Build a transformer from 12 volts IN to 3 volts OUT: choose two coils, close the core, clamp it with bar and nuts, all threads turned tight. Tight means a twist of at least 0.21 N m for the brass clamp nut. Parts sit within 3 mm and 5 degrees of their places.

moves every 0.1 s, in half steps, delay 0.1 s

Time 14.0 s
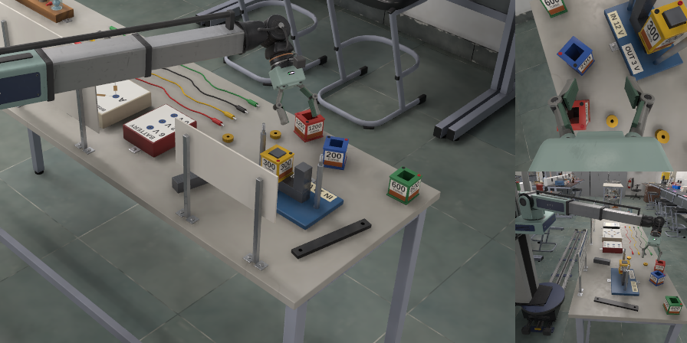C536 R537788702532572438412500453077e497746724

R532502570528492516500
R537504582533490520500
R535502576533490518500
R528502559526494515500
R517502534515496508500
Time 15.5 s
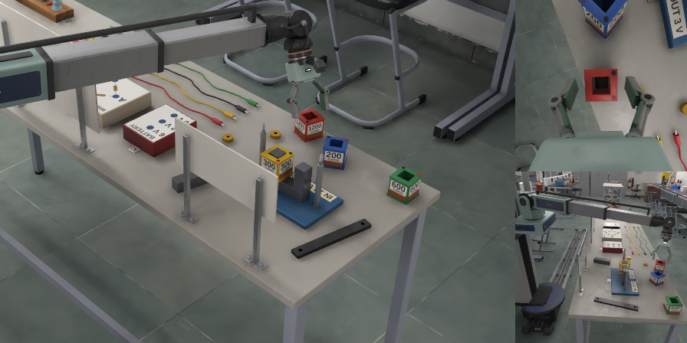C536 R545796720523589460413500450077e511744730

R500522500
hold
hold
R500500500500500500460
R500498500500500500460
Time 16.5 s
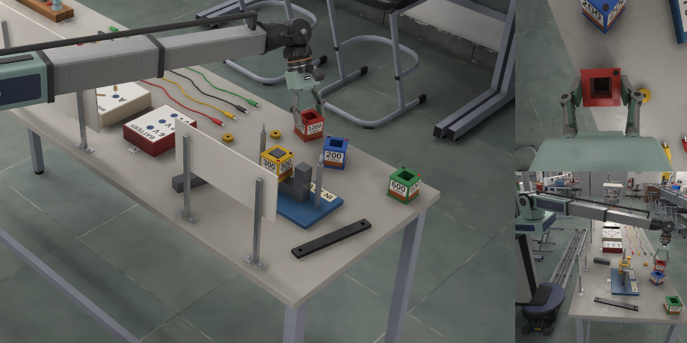C536 R545801720522589460413500451057e511749730

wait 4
R499474496
R500446488500498500500
R498410468500496500500
R492394443500494500500
R488398413500490500500
R485412387500486500500
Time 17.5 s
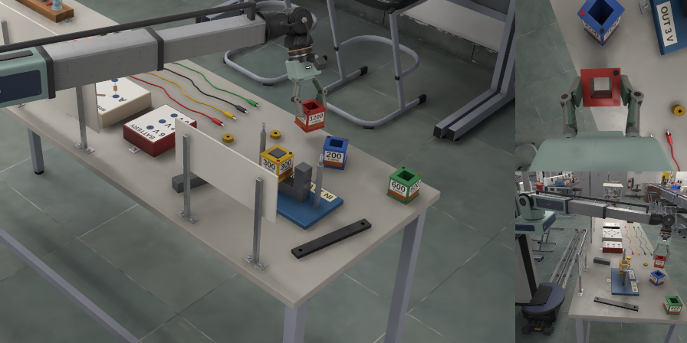C536 R545789716523589461414500449057e510738725

R482432369500484500500
R481448359500484500500
R482458355500484500500
R482464353500484500500
R482468353498482500500
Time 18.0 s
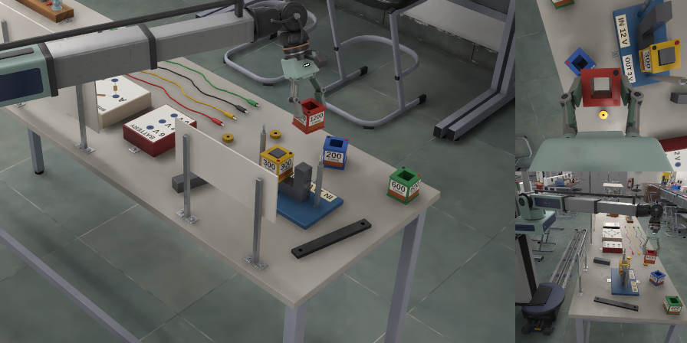C536 R541774688527589464420500440057e503724698

R482472353498482498500
R483478361498484498500
R483488373500486500500
R487506403500490500500
R491518433500492500500
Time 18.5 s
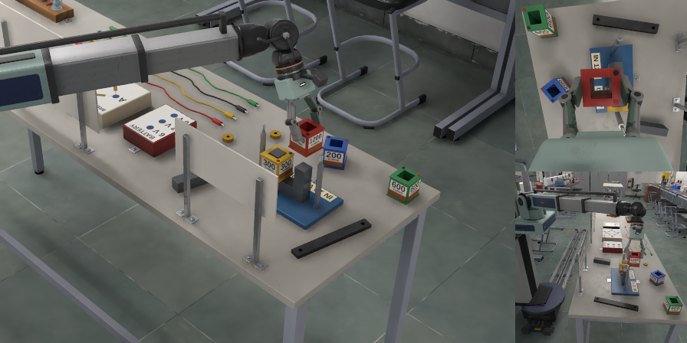C536 R538769656532589468429500430057e495720668

R495518464
hold
hold
hold
R500498502
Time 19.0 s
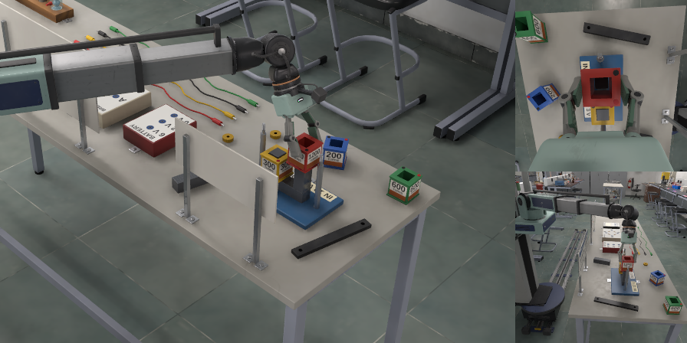C536 R537772647533589469431500428057e493723659

R500502502
R500506502
R500510500
R498512500
R498514500
R498516500
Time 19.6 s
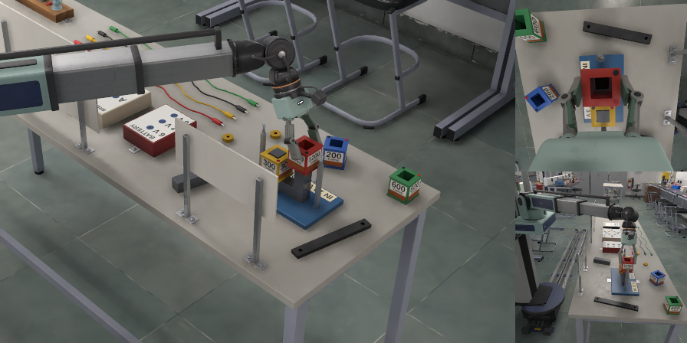C536 R537774647533589469431500428057e494724659

R500518500
R500526500
R500532500
R498538500
R498540500
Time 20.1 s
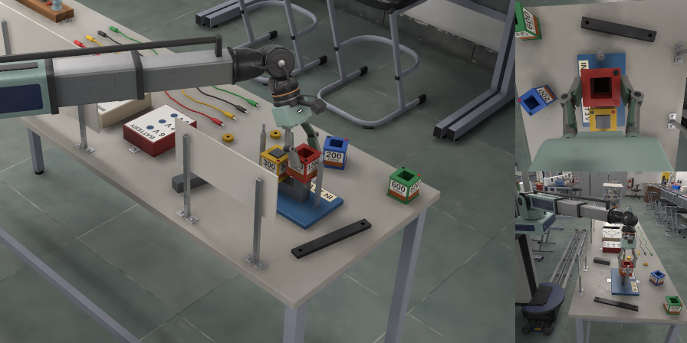C536 R537780647533589469431500428057e494729659

R498540500
R500538500
R500528500
R500520500
R498512500
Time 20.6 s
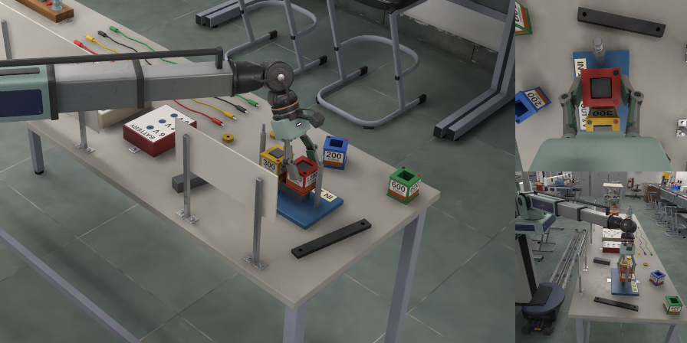C536 R537789647533589469431500428057e494737659

R498508500
hold
hold
R500502500500500500512
hold
hold
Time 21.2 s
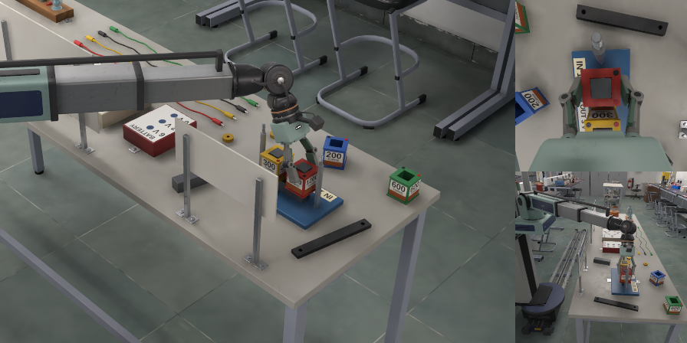C536 R537790647533589469431500428057e494738659

hold
hold
hold
R500496500
R503476495497500496500
R507450489493500491500
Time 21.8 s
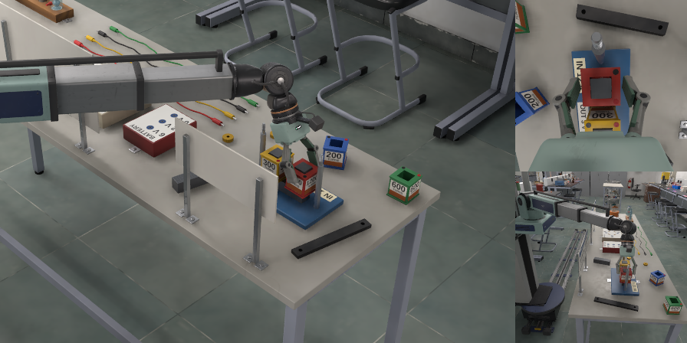C536 R537790647533589469431500428070e494739659

R514418472483502476500
R522396455471502462500
R527380444457496437500
R521374447447488420500
R501370476443472411500
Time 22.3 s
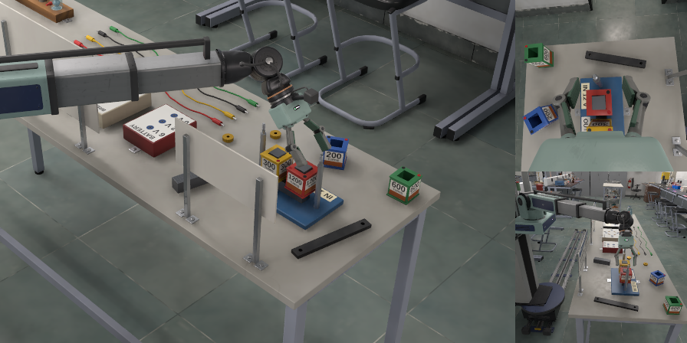C536 R541770639555569453432505427070e487731659

R478368513444458413500
R453376557447444424500
R435392588453436436480
R420416610459432449500
R411438617464432460500
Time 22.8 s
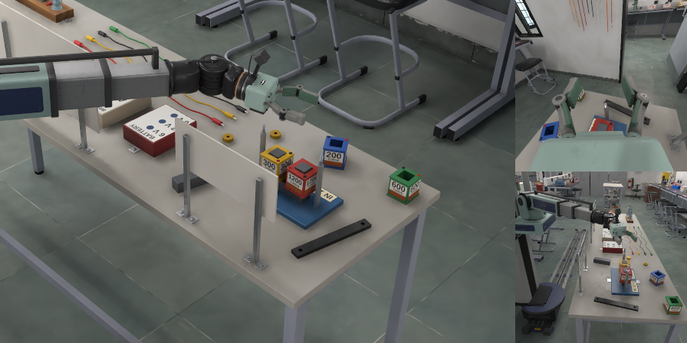C536 R534743646594507466466505406067e459737658

R399478615471434482500
R392520608480436501500
R393556591493438519500
R401576576506442531500
R412584563516448540500
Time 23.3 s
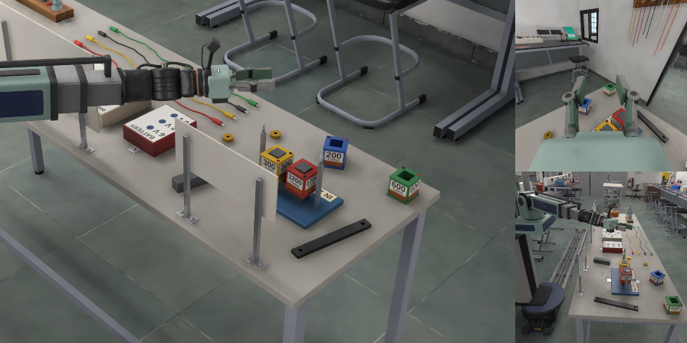C536 R512743669599499514514492401050e434741654

R417586556522452545500
R414584550521456548500
R409584541517458550500
R404594523503460550500
R403606501485464551500
